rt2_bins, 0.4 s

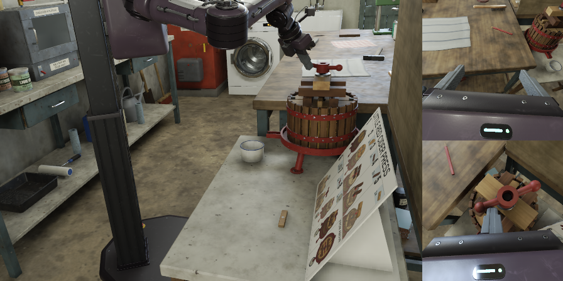R 566 -208 332, 53 14 -84, 26 -97 0, 0. L 482 370 379, 63 -53 -57, -64 -77 0, 110. Base. Camera 26 -1342 624, 16 90 -40, 98 -21 -7

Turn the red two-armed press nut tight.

0 174 141 127 128 128 128 255 128 129 128 128 128 128 0 128 128 128
